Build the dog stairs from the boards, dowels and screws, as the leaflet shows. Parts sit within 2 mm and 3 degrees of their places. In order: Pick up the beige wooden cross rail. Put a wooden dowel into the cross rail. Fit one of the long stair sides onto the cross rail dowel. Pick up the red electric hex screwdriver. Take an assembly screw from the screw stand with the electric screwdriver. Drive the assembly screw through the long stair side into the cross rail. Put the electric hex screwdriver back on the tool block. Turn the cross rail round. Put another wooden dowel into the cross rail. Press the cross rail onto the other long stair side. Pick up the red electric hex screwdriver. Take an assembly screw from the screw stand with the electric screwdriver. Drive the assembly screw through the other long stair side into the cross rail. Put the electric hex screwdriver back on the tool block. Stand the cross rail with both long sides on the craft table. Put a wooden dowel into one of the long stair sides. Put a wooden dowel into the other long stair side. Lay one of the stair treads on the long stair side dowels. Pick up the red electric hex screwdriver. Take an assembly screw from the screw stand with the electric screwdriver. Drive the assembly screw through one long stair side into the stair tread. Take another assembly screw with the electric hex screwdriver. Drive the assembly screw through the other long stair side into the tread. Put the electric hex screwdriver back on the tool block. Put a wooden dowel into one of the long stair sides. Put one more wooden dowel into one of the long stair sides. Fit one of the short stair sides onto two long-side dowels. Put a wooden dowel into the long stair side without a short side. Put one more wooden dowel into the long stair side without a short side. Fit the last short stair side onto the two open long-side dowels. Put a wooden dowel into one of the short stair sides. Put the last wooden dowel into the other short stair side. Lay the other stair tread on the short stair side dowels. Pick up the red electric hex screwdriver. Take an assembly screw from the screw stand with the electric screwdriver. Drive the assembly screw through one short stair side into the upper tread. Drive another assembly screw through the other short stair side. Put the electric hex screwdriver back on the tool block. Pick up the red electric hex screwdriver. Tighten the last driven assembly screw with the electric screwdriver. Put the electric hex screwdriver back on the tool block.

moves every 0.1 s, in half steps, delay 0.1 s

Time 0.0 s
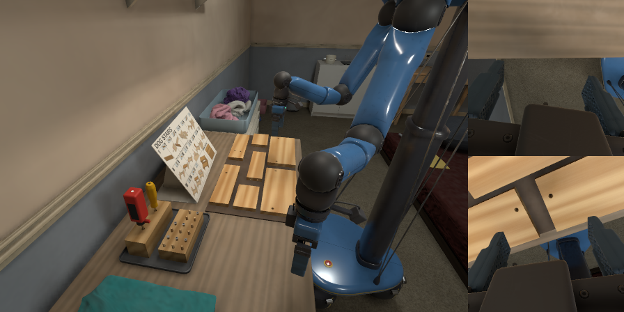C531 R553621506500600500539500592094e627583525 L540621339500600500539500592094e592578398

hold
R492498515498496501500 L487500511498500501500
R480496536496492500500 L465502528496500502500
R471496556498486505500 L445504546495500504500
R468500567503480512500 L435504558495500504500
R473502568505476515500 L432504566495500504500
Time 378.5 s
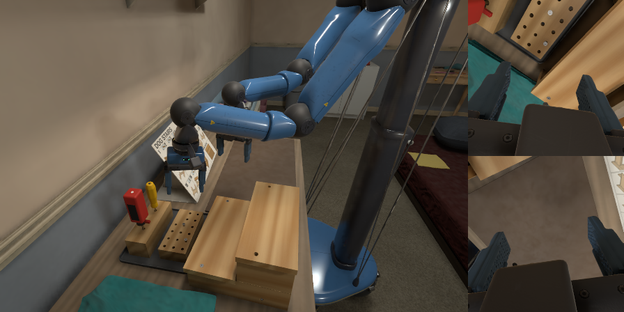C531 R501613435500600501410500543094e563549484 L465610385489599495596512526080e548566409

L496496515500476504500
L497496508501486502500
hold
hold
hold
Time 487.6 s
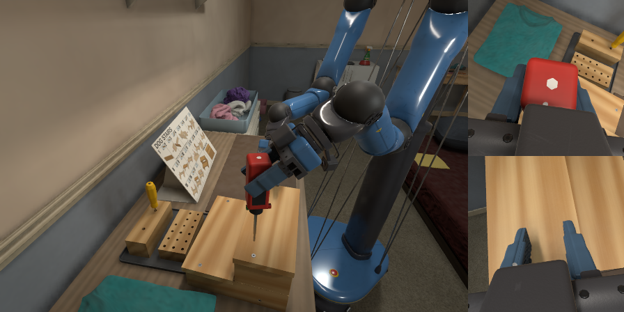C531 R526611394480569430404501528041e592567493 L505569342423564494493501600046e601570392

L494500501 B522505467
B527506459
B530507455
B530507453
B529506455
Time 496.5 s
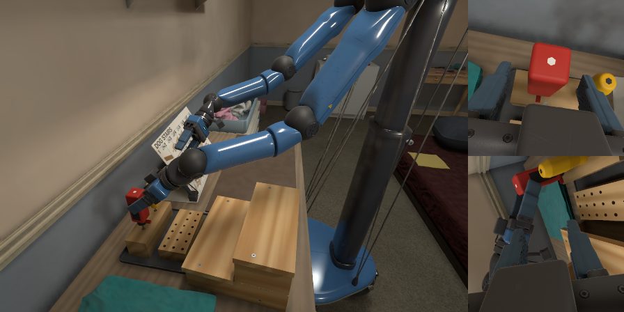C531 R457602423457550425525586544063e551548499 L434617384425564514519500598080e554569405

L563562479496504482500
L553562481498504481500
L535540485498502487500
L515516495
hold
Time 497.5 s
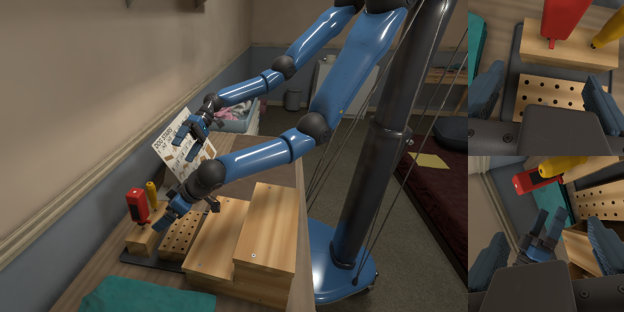C531 R457602424458550425525586544094e551548499 L448630379435575514521500598094e558571404

hold
hold
hold
L490488511499498503500
L478478519498498505500
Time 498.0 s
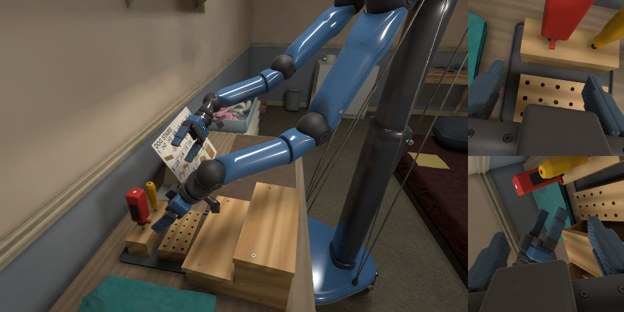C531 R456602423458550425525586544094e550547499 L447629380434574513521501598094e558571404

L475476523499498507500
L478478519499498507500
L488488512
hold
hold
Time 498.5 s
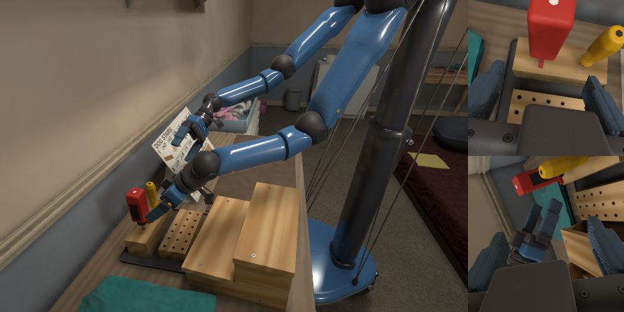C531 R456602423458550425525586544094e550547499 L443625384431571512519503598094e557571406

hold
hold
hold
L503500501
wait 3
B499502500
B496509499
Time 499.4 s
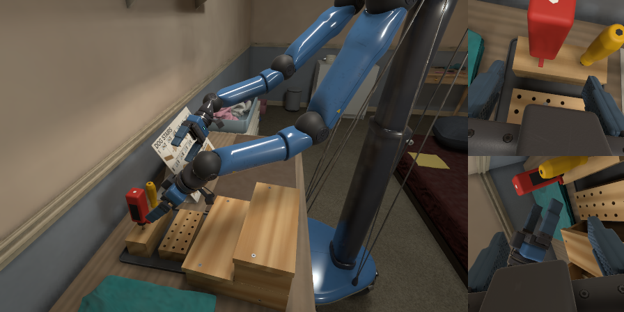C531 R456602423458550425525586544094e551547498 L443625384431571512519502598094e557571406

B492518498
B489527498
B486532498
B484535497
L502500495 B484535497
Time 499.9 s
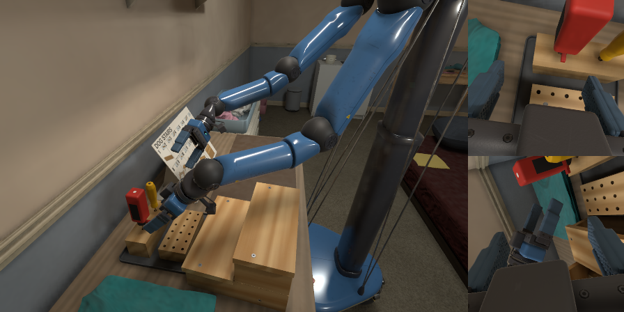C531 R459602411457550425525586544094e553547488 L445625372431571512520503598094e559571395

B486533497
B489526497
B492518498
B496509499
hold
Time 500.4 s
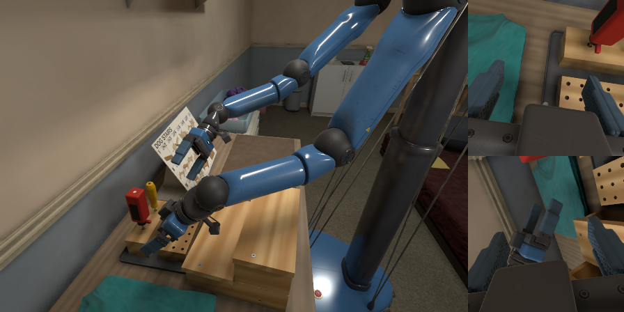C531 R462602396456551426526586544094e558547471 L448625357431571513521502598094e563571378

hold
hold
hold
hold
R518524505502500495500 L488492521501500502486
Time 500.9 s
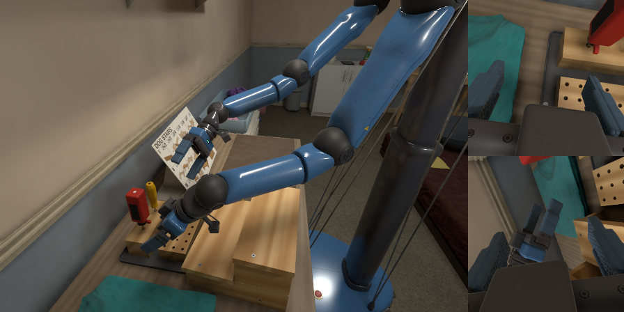C531 R462602398456550426526586543094e558547471 L448625358431571513521503598094e563571378

R536552514501498488500 L476484551503500505500
R549570523502498486500 L469474575503500507500
R553570528502498486500 L467470584503500507500
R551564524502498486500 L462468583503500507500
R542550518501500488500 L454472571504498509500
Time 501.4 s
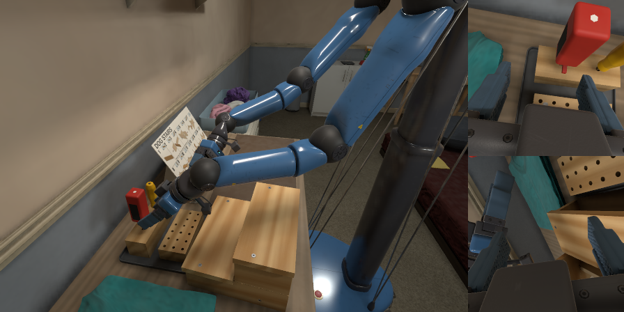C531 R474619403464557426536582546094e564555474 L439619377427567515521501598080e560571384

R524528508501500493500 L446494550503498507500
R507510501 L441518530502498504500
L445530515
L453534509
L465530506
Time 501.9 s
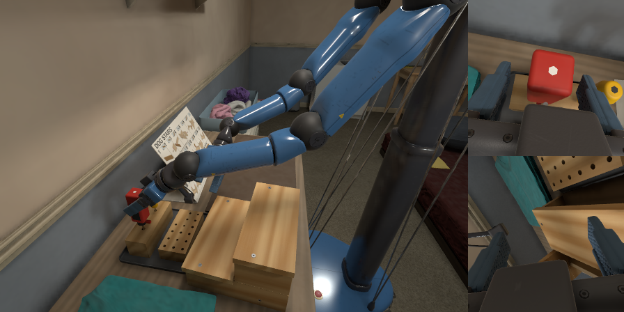C531 R477623404466558426538580546094e565557475 L425623385425564515519500598080e545561386

R503498501 L478520504
L490510503
hold
hold
hold
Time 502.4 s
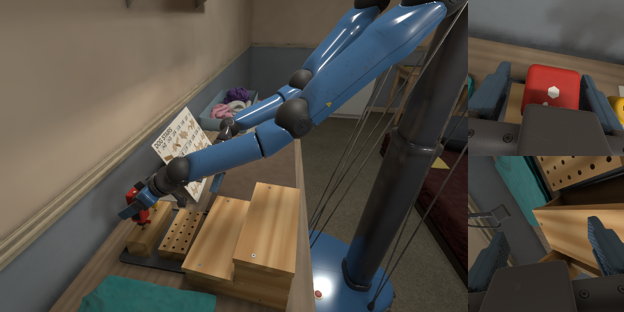C531 R477623404466558426538580546094e565557475 L422626386425564515519500598080e538555386

L499500498500500500460
L500500500500500500460
L500498500500500500460
hold
L502498499500500500460
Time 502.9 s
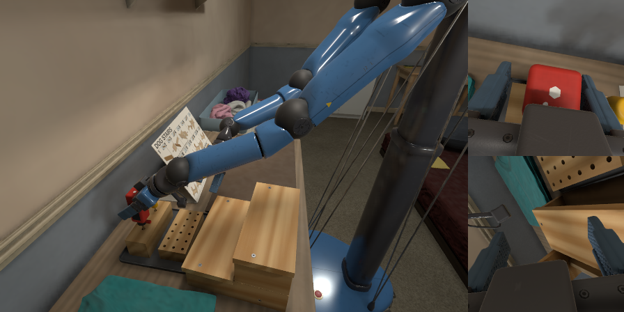C531 R477623404466558426538580546094e565557475 L421626386425564515519500598071e538555386

L502500499500500500460
L500500500500500500460
L500500500500500500490
L500500500500500500490
L500500500500500500490
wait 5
R513492485494500492460 L500472500
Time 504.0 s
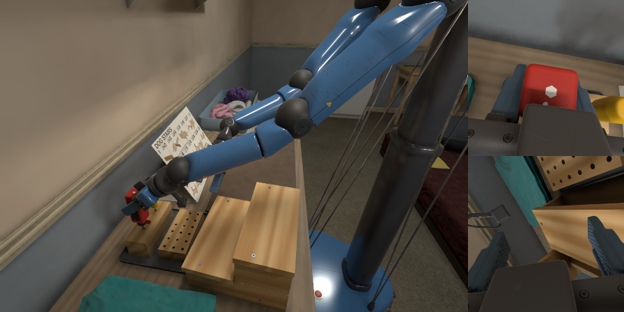C531 R477623404466558426538580546094e565557475 L422626386425564515519500598046e538555386

R526482472485498483460 L500446500
R535472463480498476460 L500428500
R541466460477498475500 L502426499
R546466458476496474460 L503440501
R552466455478492473470 L502456499
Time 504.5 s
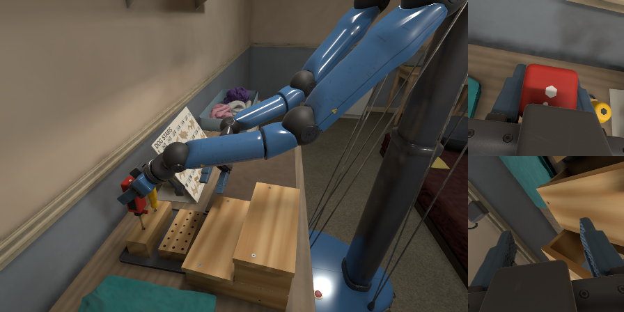C531 R484618397476552418550579535070e567558474 L422613386425564515519500598046e544561386

R561466446481488474500 L501462493
R570466438481486474500 L506458480501498502500
R574462431482484477500 L521454452503496501500
R572456428485482483500 L539452428503496501500
R570452429488482488500 L553454421503496501500
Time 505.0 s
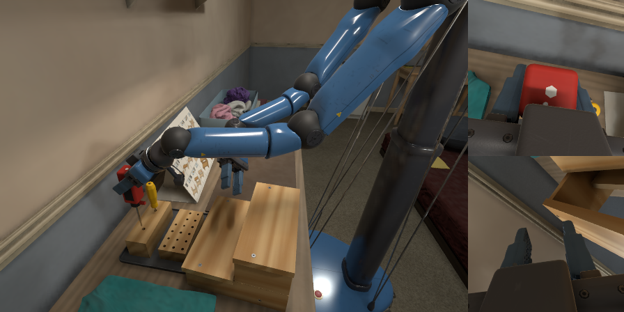C531 R503607379499539408566569528040e570558469 L425600379424564514517499598046e549564383

R565450431489482492500 L564460425504498500500
R553454444490484494500 L571464430504498500500
R536464460492488497500 L576468437
R519480480 L582472445
R506492495 L587470450500498500500
